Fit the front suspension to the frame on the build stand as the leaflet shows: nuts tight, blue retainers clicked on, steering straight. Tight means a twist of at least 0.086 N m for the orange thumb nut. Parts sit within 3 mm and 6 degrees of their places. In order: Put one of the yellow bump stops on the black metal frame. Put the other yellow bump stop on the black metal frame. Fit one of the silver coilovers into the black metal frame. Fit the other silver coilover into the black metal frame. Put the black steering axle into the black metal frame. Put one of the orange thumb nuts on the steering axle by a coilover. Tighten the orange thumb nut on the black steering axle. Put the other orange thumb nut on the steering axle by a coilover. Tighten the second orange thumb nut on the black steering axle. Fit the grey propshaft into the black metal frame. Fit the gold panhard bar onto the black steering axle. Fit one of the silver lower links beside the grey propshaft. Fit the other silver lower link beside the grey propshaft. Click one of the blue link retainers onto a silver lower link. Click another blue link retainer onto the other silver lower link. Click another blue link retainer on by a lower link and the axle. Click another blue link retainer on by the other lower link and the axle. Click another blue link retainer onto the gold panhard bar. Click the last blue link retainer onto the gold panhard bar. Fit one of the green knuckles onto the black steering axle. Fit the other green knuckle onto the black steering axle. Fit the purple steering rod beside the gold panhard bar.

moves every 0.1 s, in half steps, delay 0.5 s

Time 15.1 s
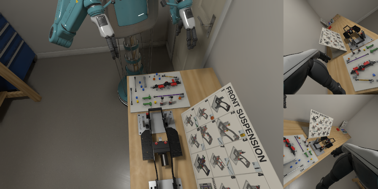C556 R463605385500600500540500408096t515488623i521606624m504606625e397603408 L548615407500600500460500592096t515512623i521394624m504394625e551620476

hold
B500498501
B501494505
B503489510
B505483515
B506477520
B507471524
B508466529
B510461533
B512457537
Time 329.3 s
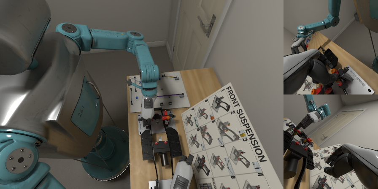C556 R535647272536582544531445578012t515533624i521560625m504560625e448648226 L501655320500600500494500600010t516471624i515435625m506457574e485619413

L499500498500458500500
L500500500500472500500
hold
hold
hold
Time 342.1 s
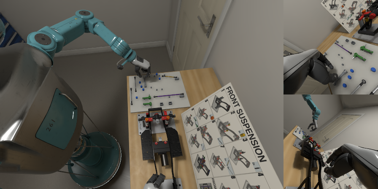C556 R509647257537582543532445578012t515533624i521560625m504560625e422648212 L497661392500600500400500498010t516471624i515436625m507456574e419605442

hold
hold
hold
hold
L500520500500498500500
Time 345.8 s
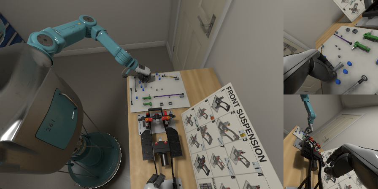C556 R509647257537582543532445578012t515533624i521560625m504560625e422648212 L497678395500600500400500491000t515462624i516443625m507456568e420611440

R525500515 L518454412m500499498e564520463
R527500514 L518456403e574524450
R527500514 L519460400e577526442
R527500514 L519462400e579522432
R527500516 L521466399e578516426
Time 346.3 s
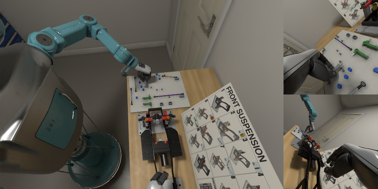C556 R513647259537582543532445577012t515533624i521560625m504560625e425647214 L498670390500600500400500491000t515462624i516443625m507456564e423611440

R528500518 L520468398
R527500516 L519470396
R527500516 L519472396
R527500516 L519476396
R527498514 L519480396e550492404
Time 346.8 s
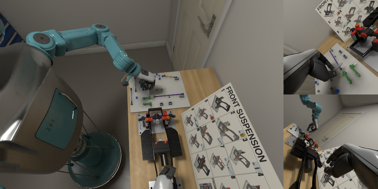C556 R520647263536582543532445578012t515533624i521560625m504560625e431646217 L503659365500600500400500491000t515462624i516443625m507455562e441616426

R525498515 L519482396e542486401
R524500513500498500500 L518490398e532488403
R522500514 L517498406e523492407
R522502514 L513514425e512500428
R521500512 L509528449
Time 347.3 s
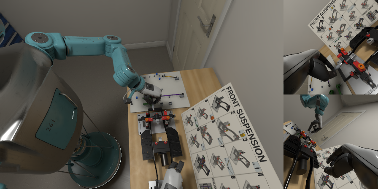C556 R527647267536582543532445578012t515533624i521560625m504560625e438643222 L508651337500600500400500491000t515462624i516443625m507455562e459618403

R513500509 L505534473
L501532488
L499522498
L500508500
hold
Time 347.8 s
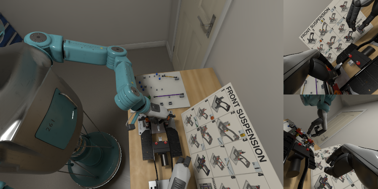C556 R533647270536582544531445578012t515533624i521560625m504560625e444639226 L513650312499600500400500491000t515462624i516443625m507455562e466616379

hold
L500500500500498500500
hold
hold
hold
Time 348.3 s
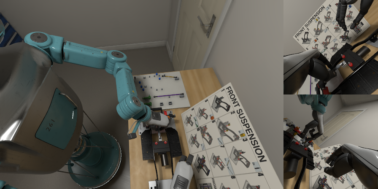C556 R535647272536582544531445578012t515533624i521560625m504560625e445639227 L513656309500600500400500491000t515462624i516443625m507455562e465619375

L501504502
L503506501
L503508501
L500506500
L499506498
L500506500
hold
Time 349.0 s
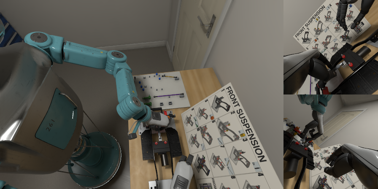C556 R535647272536582544531445578012t515533624i521560625m504560625e445639227 L513656309500600500400500490000t515462624i516443625m507455562e465619375

hold
hold
hold
hold
hold
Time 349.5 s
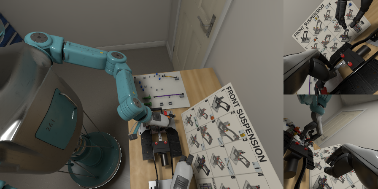C556 R535647272536582544531445578012t515533624i521560625m504560625e445639227 L514658309500600500400500490000t515462624i516443625m507455562e465620375

hold
hold
L500504500498500501500
L500506500497500499500
L500506500
L500506500
hold
R502500499
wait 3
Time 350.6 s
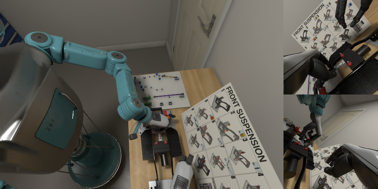C556 R535647272536582544531445578012t515533624i521560625m504560625e445639227 L514659309500600499400500490000t515462624i516443625m507455562e465621376

Lt500497499i500503499
Lt500501500i500499500
hold
Lt500502500i500498500
Lt500502500i500498500
Lt500502500
Lt500503500m500500502
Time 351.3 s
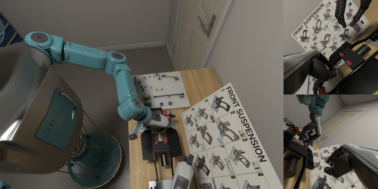C556 R535647272536582544531445578012t515533624i521560625m504560625e445638227 L514660309500600499400500490000t515462624i516443625m507455562e465621376

Lt500503500
Li499499500m500501507
Li499499500m500503506
L500494500m499501507
L500488500i500499500m499499504
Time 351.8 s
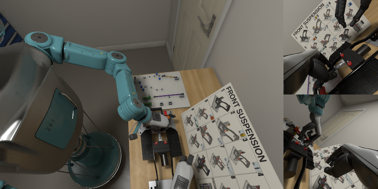C556 R535647272536582544531445578012t515533624i521560625m504560625e445638227 L514660309500600499400500490003t515465624i516440625m507455562e465621376

L499476498m499499504
L499464498t500501500
L500456500501500502500m500500502
L500454500503500501500
L500460500m500500501
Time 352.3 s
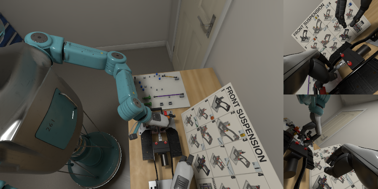C556 R535647272536582544531445578012t515533624i521560625m504560625e445638227 L514659309500600499400500490005t515468624i515438625m507457570e465621376

L499470498e507478497
L500482500
hold
hold
hold
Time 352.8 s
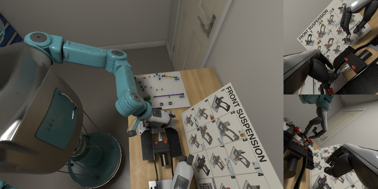C556 R535647272536582544531445578012t515533624i521560625m504560625e445638227 L514649309500600500400500490007t515469624i516438625m506456574e466617375

Lt500502501i499497501
Lt500511503i499486503
Lt500527502i499472502
Lt500535499i499466499
Lt501533496i501470496
Li501482496
hold
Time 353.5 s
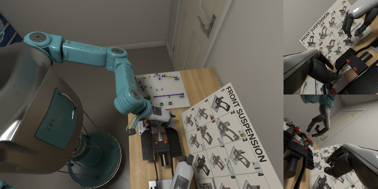C556 R535647272536582544531445578012t515533624i521560625m504560625e445638227 L514646309500600500400500490007t515469624i515437625m506456574e467614375

Lt500504499
hold
hold
L502482504500498500500t500489502i500505502
L503468512500494500500t500484501i500510501
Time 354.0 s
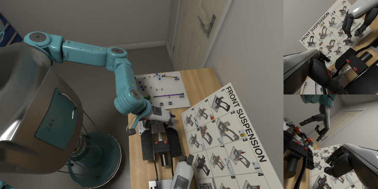C556 R535647272536582544531445578012t515533624i521560625m504560625e445638227 L514646309500600500400500490067t515508624i515397625m506456574e467614375

L507472539500482500500t500484498i500511501e508470521
L513488565501470502500t500488493i500512498e505474535
L519502586501464502500t500489486i500512490e499490545
L520512594500462500500t500490485i500514484e492506548
L520518599502462499500t501490489i501511485e488510550
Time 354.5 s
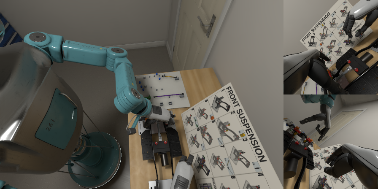C556 R535647272536582544531445578012t515533624i521560625m504560625e445638227 L514643309500600500401500489066t515508624i515397625m506456574e467613375

L519522602502462499500t501488494i501510491e486510551
L520524603500462500500t501490498i501510497
L521526605500462500500t501489499i501510499
L521528605501464502500i501512500
L520530603503464501500i501505500
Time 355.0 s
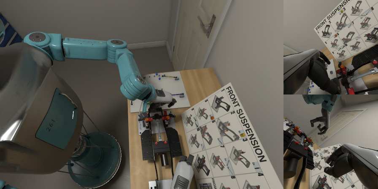C556 R535647272536582544531445578012t515533624i521560625m504560625e445638227 L518642329500600500408500461033t516486610i515420613m506456574e468610384

L522532602502464499500t501497500i501505500
L522532602502464499500t500498500i500501500e484502532
L519534602500464500500t500504499i501504499m500500499e485500529
L519536602500464500500t500502500i500502500m500500501e486504522
L520538599500464500500t500498500i500501500m500500501e490508516
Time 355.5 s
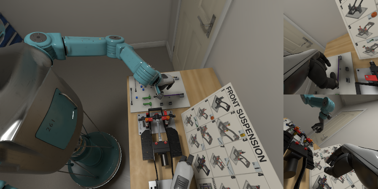C556 R535647272536582544531445578012t515533624i521560625m504560625e445639227 L523649356499600500426499433011t517472607i517435608m506456574e463613397

L520540599502464499500t500498499i500501499m500500499e494506507
L518542591502464499500t500499500i500501500m500500499e499506498
L516542581501466497500m500500499e503504492
L511542561502472499500t500498499i500502499m500500499
L509540542502478499500t500499500i500501500m500500501
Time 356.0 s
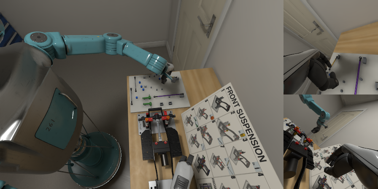C556 R535647272536582544531445578012t515533624i521560625m504560625e445638227 L529658383499600500452499412009t517472606i518439608m506456574e459614405

L506536522t500498499i500502499m501500500
L503528505t500499501i500499501m500500501
L500516500
Lt500499501
L500500500500500500500
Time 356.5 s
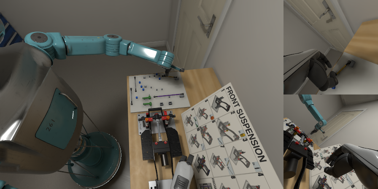C556 R535647272536582544531445578012t515533624i521560625m504560625e445638227 L533669404499600500480500402006t517469606i518440607m506457573e459616404

hold
hold
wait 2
L500502500
L500508500500498500500
L500512500
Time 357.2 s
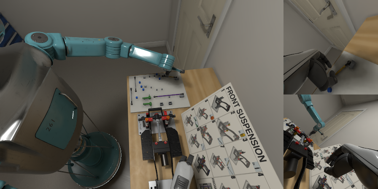C556 R535647272536582544531445578012t515533624i521560625m504560625e445638227 L534674406499600500483500401004t517467607i518439608m506457574e459618401

L499512498
L499512498499498498500
L500512500
L500512500
L500512500
L500512500
L500512500
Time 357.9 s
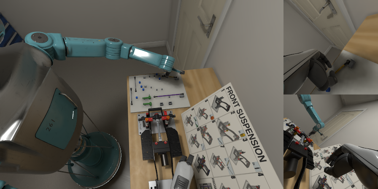C556 R535647272536582544531445578012t515533624i521560625m504560625e445638227 L534676406500600500484500401004t517467607i518439608m506457574e460618400

L500512500
L500512500
L500512500
L500512500
L500512500
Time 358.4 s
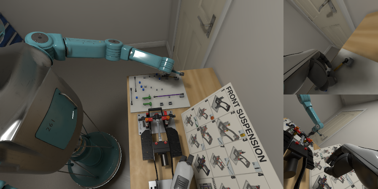C556 R535647272536582544531445578012t515533624i521560625m504560625e445638227 L534680405500600500485500401004t517467607i518439608m506457574e459620400

L500510500
L500510500
L500500500
hold
Li499500501
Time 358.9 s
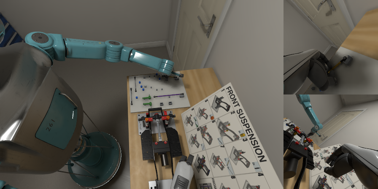C556 R535647272536582544531445578012t515533624i521560625m504560625e445638227 L534682406500600500485500401004t517467607i518439608m506457574e459621398

Li499499501
hold
hold
L502502499t500496500i500504500
Lt500495500i500505500
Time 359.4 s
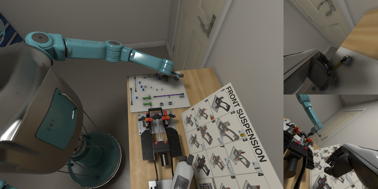C556 R535647272536582544531445578012t515533624i521560625m504560625e445638227 L534682406500600500485500401004t517467607i518439608m506457574e459621398

hold
L500502500i500505500
Li500505500
Lt500499500
Lt500502499i500500499
L499506498t501500498i501502498m500500499
Lm500500497
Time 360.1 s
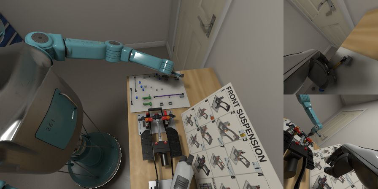C556 R535647272536582544531445578012t515533624i521560625m504560625e445638227 L534682406500600500485500401000t517463607i518443608m506457574e460621398

Lt500498499i500503500
L502504499m500500497
Lm500500497
L499506498m500500497
Lm500500497
hold
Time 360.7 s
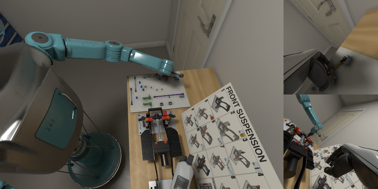C556 R535647272536582544531445578012t515533624i521560625m504560625e445638227 L534683406500600500485500401000t518463606i519446607m506457573e459621398

Lm500499498
hold
hold
L500496500
L500490500
L500484500
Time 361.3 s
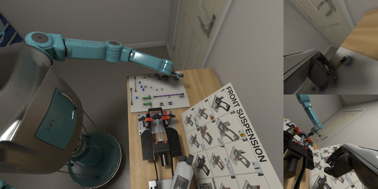C556 R535647272536582544531445578012t515533624i521560625m504560625e445638227 L534683406501600500485500401000t518463606i519447607m506456567e459621398

L500480500t501497499i501503498
L500472500
L499464498500502500500
L498462490499516498500
L494462478498534496500
L490468469498544496500
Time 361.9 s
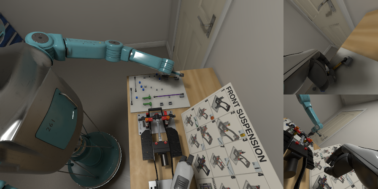C556 R535647272536582544531445578012t515533624i521560625m504560625e445638227 L534681406500600500485500401000t517463606i519447608m506456566e459620399

L490472465498546496500
L490476460496546497500
L490476460496548497500e477488540
L489478459496548497500
L489480459496548497500
